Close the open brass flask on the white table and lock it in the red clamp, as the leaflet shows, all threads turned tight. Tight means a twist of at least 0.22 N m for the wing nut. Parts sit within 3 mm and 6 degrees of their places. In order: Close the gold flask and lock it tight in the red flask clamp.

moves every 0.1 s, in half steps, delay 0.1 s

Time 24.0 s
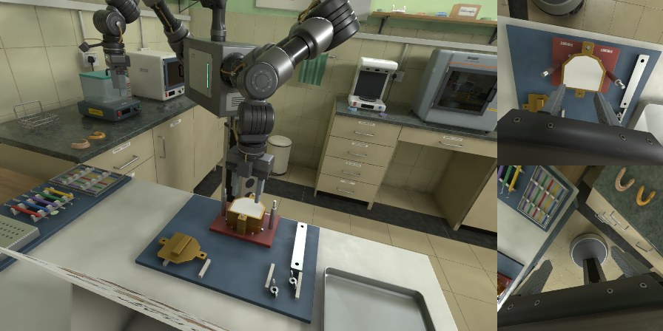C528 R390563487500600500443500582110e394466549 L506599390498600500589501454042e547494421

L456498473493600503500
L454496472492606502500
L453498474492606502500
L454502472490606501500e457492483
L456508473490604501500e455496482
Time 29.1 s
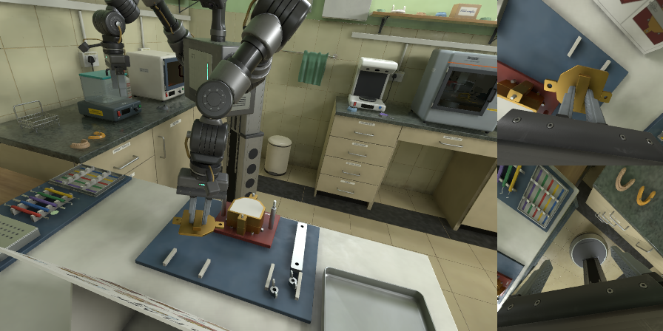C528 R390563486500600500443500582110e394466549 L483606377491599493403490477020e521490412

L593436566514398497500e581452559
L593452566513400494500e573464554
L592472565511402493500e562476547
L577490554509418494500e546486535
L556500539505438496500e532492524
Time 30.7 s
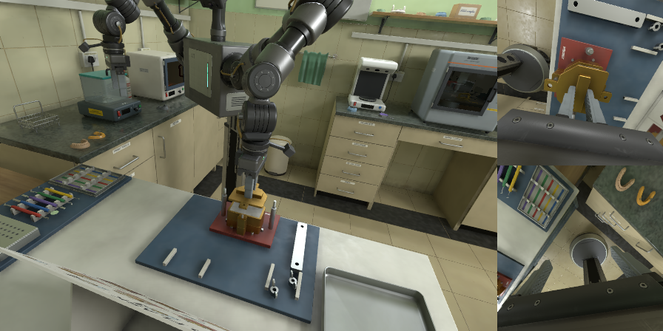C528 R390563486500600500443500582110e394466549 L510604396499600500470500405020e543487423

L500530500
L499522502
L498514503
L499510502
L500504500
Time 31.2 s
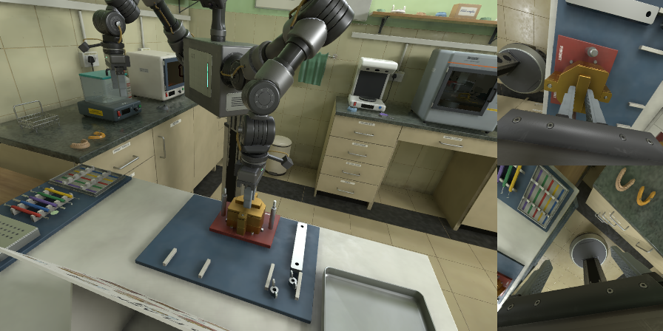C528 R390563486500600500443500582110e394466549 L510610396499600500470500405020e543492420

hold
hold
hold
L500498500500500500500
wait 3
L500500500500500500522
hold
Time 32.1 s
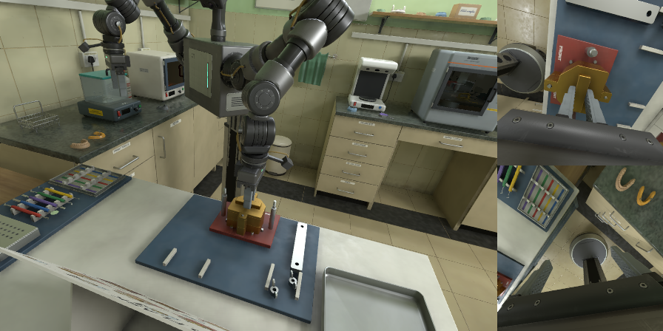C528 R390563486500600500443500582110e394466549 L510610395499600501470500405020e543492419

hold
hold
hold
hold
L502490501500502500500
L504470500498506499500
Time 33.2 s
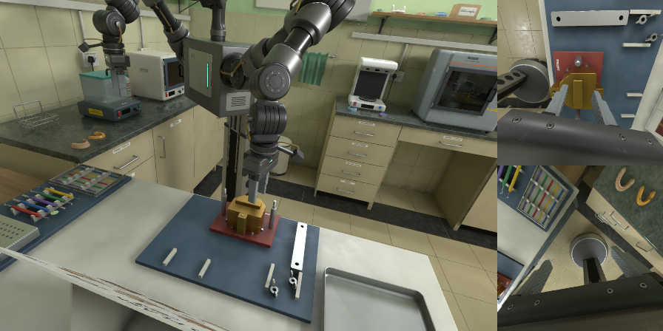C528 R390563487500600500443500582110e394466549 L519599391500600500438500422045e545483427

L580524453500602500500e497512489
L580548453498602499500e498532473
L579564455498598499500e501548463
L574568459498590499500e501554461
L559562468500572500500
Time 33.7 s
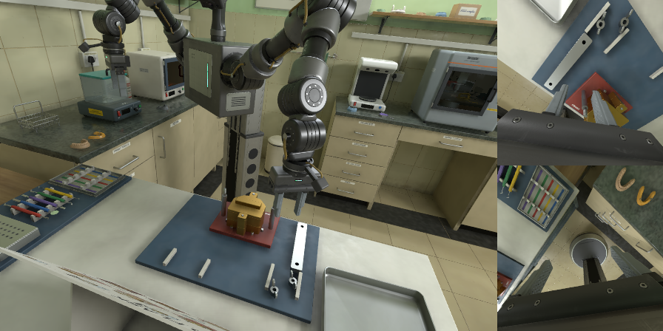C528 R390563486500600500443500582110e394466549 L538608379500600500400500496045e544491420

L539546479498550499500
L519528488497528501500
L507516497497512501500
hold
L502502501
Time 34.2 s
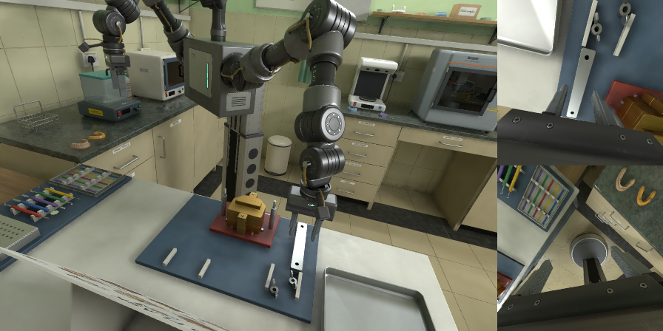C528 R390563486500600500443500582110e394466549 L546617375499600500404499527045e545497417

hold
hold
hold
L498520499501500498500
L498540499
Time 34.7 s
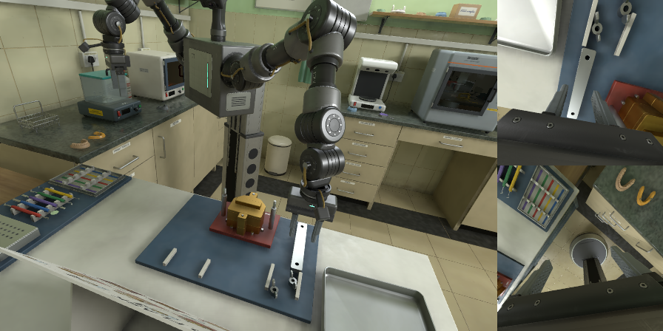C528 R390563486500600500443500582110e394466549 L546617374499600499404500527045e545498417

L500552500
L501546498
L501534498
L499520502500500500500
hold
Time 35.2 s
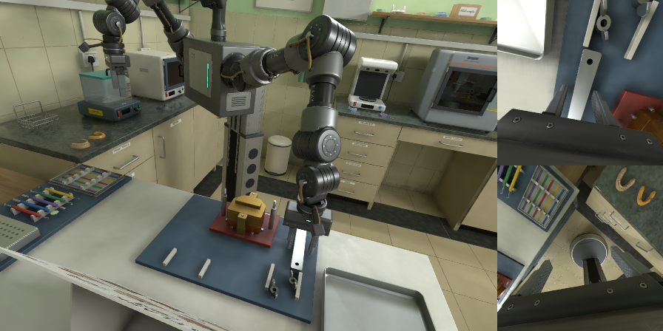C528 R390563486500600500443500582110e394466549 L546628374500600500404500527045e546506414

hold
hold
L501500498500500500460
L500500500500500500460
L500500500500500500460
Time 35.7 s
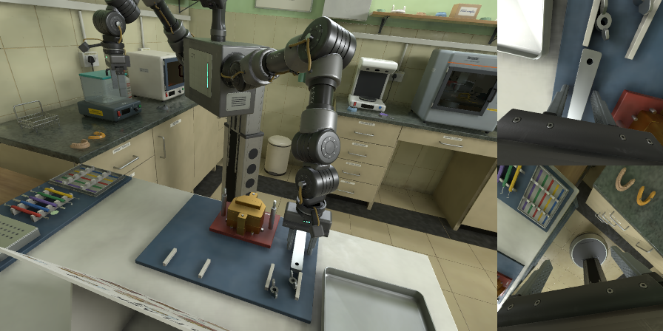C528 R390563486500600500443500582110e394466549 L546629374500600500404500527029e546507413

L500498500500500500471
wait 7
L500498500
hold
hold
L499472502
L496440502501494498500
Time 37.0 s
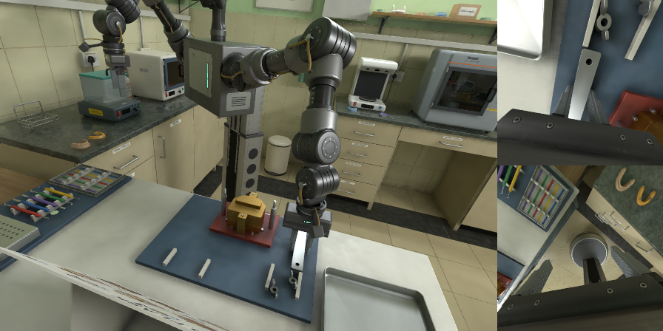C528 R390563486500600500443500582110e394466549 L546628374500600500404500527028e546506413

L483404508500478500500
L470386522500462500500
L463380527500450500500
L459390529501444498500
L455422529503438499500
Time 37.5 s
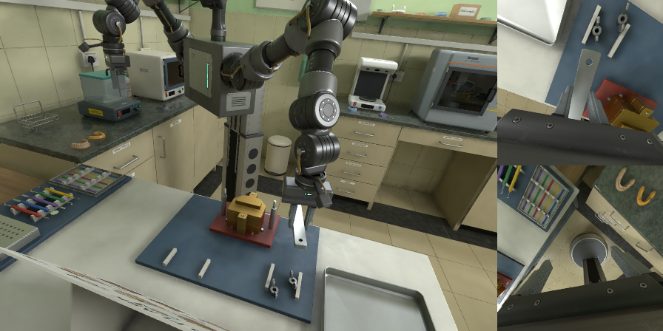C528 R390563486500600500443500582110e394466549 L541607377500600500400500505028e545490422

L448454532502430501500e498466527
L438480537502416501500e502484515
L432492543500406500500e504494509
L427496547500402500500e505502503
L430496546502404501500e503504499
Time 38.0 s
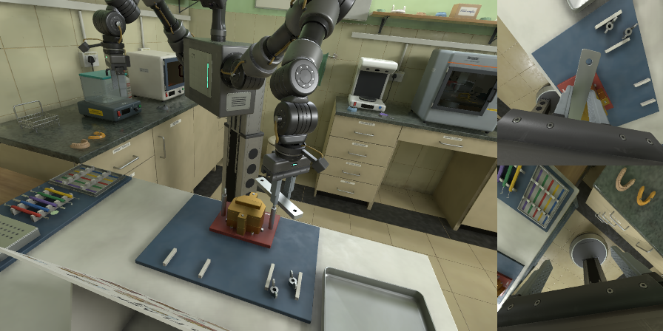C528 R390563486500600500443500582110e394466549 L527597385500600500418500443028e545482428

L442498537502420501500
L457504528502440501500
L473508517502464501500
L484508511502478501500
hold
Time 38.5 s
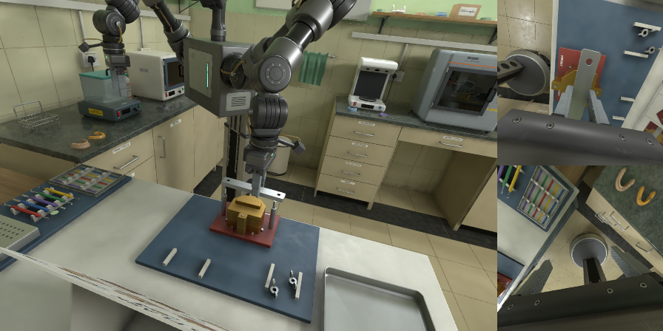C528 R390563486500600500443500582110e394466549 L515598394500600501466501406028e545483427

L496498502
hold
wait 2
L499500502
L498502503
L498506503
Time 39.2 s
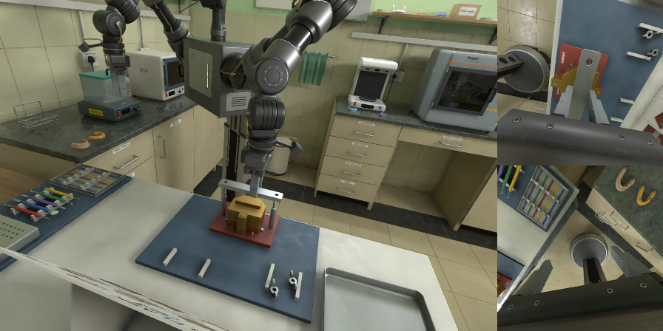C528 R390563486500600500443500582110e394466549 L514599394499600501470501405028e545484426

L498508503
L501508503
L501508503
L500508500
L499508502
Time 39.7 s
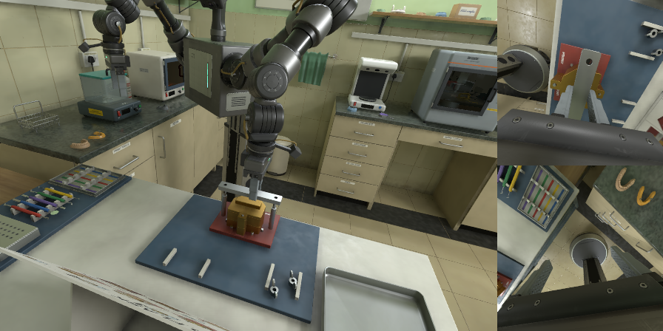C528 R390563486500600500443500582110e394466549 L514602394499600501470501405028e545487424

L499506502
L499508502
L499508502
L500508500
L500506500
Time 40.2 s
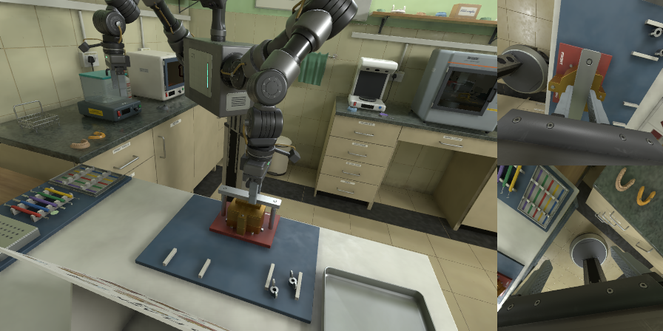C528 R390563486500600500443500582110e394466549 L514604394499600501470501405028e545488423

L500506500
L499508502
L499508502
L499504502
hold
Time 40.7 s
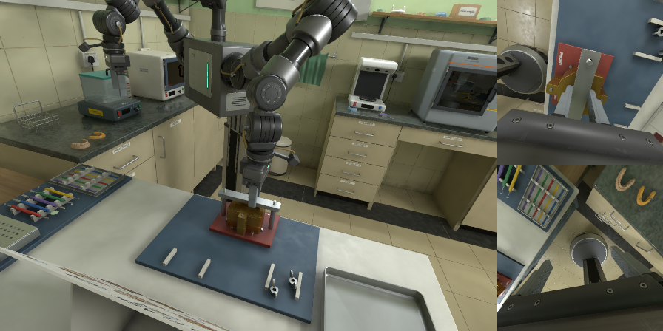C528 R390563486500600500443500582110e394466549 L514607394499600501470501405028e546490422

hold
L500498500
hold
hold
hold
L500496500
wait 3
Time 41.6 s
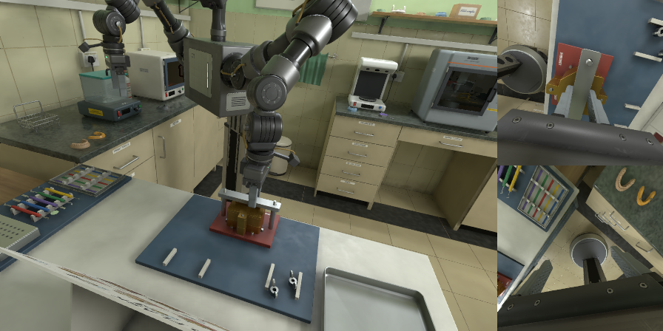C528 R390563486500600500443500582110e394466549 L514607394499600501470501405028e546490422

L499496502500500500516
L499500502
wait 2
L500498500
L502486497
L504468493498498499508
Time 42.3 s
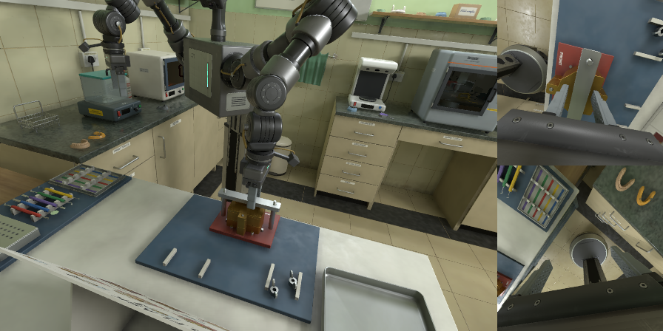C528 R390563486500600500443500582110e394466549 L514607394499600501470501405044e546490422

L516458474498492499500
L529460448498484499500
L544478419500478500500
L553500401500472500500
L556524393500470500500
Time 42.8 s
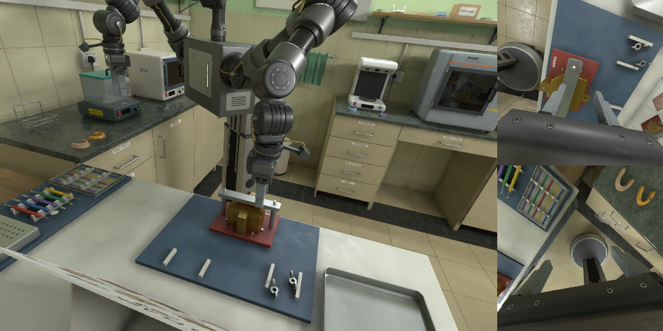C528 R390563487500600500443500582110e394466549 L519598385500600500479500402052e546487424

L556538393498470499500
L554548399498472499500e480570448
L552550403498474499500
L544546417498478499500
L534542436498482499500
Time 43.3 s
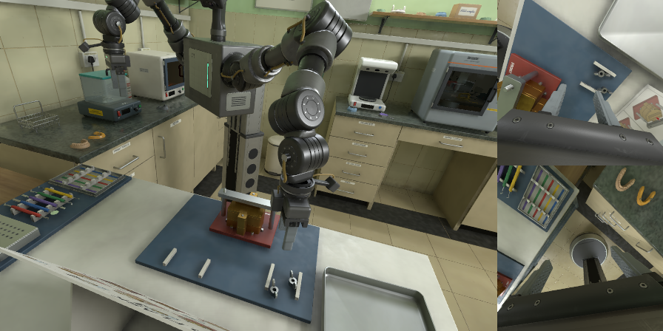C528 R390563486500600500443500582110e394466549 L533609356500600500506500400052e540507410

L521532461498488499500
L512520479
L502508492498498499500
hold
L500500500
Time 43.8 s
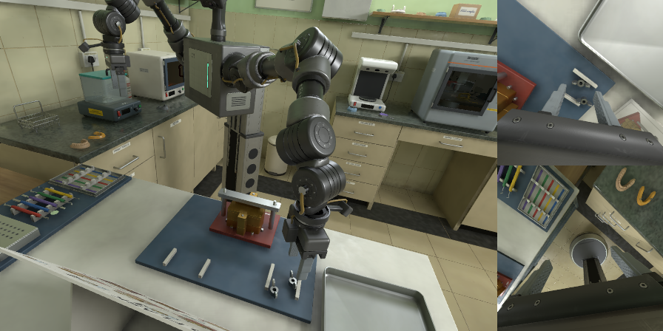C528 R390563486500600500443500582110e394466549 L537615349500600500513500401052e538513407

hold
hold
L500500500
hold
hold
L498520499
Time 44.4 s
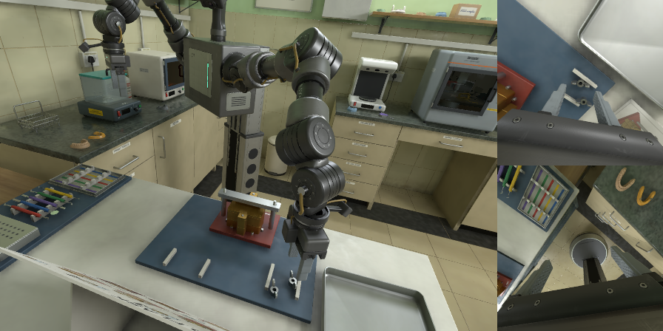C528 R390563486500600500443500582110e394466549 L537615349500600500513500401052e538514407

L499540497
L499552497
L498546499499500502500
L500532500499500502500
L499518502
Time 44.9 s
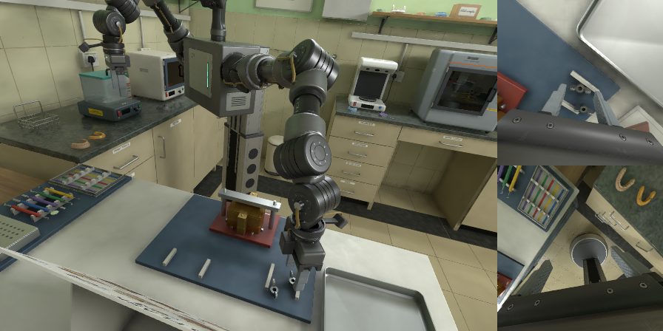C528 R390563486500600500443500582110e394466549 L537624348500600500513500401052e538521405

L499506502
L499502502
hold
L500500500500500500460
L500500500500500500460
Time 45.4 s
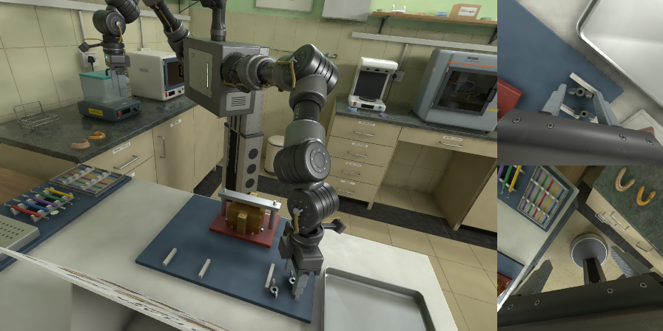C528 R390563486500600500443500582110e394466549 L537626348500600500513500401052e538522405

L500498500500500500460
L500498500500500500460
L500498500500500500490
L499500502500500500490
L499500502500500500490
hold
L500498500
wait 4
L500470504
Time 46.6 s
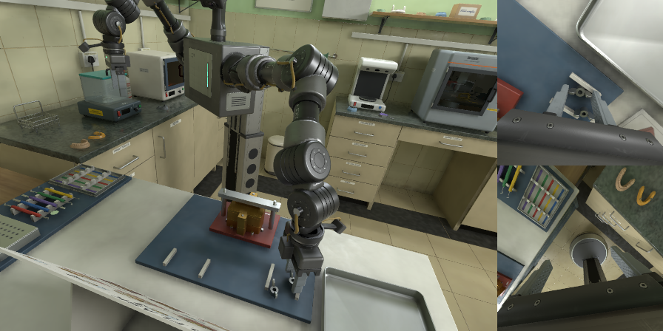C528 R390563486500600500443500582110e394466549 L537626348500600500513500401043e537522405

L495442511
L489426538e522426530
L483430570e528410543
L480430595
L476430612
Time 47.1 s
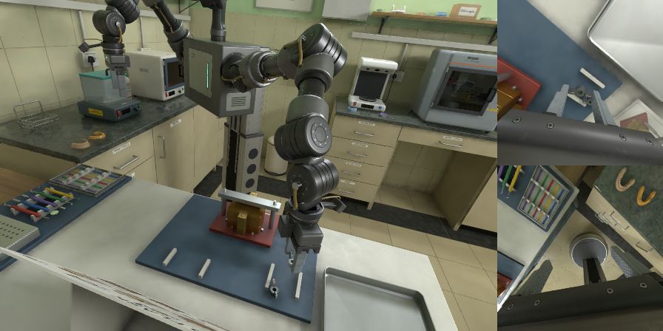C528 R390563486500600500443500582110e394466549 L535614355500600499513499401043e542509410

L474430620
L473434617
L475448602503500499500
L481468582
L487486555e503472525
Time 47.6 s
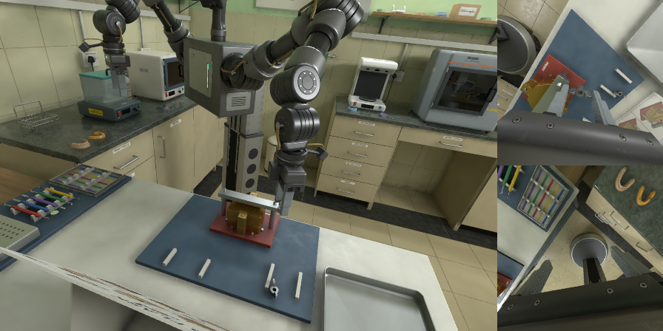C528 R390563487500600500443500582110e394466549 L529597384500600499513499401043e552486429

L493498531
L496502514
hold
hold
hold
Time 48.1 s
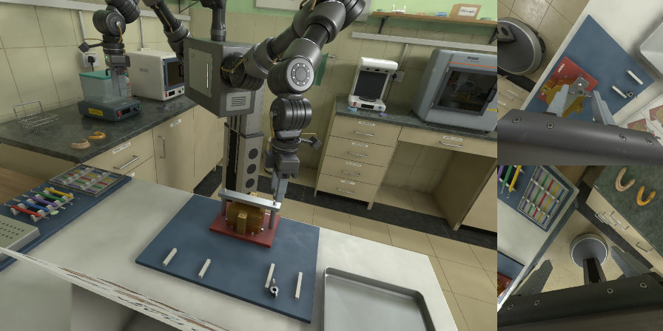C528 R390563486500600500443500582110e394466549 L528596390500600500513500401043e552484431

hold
hold
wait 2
L500502500
hold
hold
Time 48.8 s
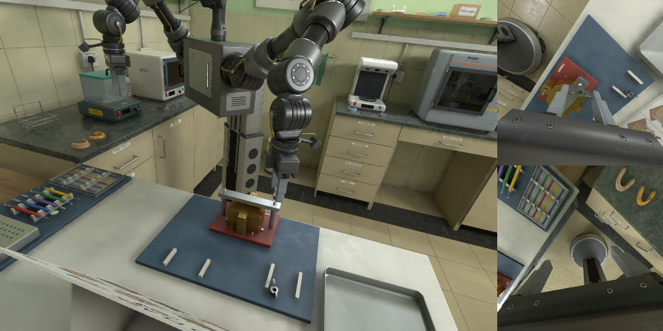C528 R390563486500600500443500582110e394466549 L528597390500600500513500401043e552484431

hold
L499500502
L499504502
L499508502
L500512500
L500512500
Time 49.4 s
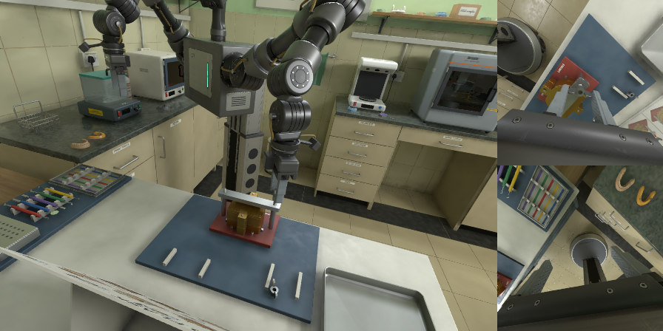C528 R390563486500600500443500582110e394466549 L527598390500600500513500401043e552485430

L500512500
L500510500
L500510500
L502506501
L500500500
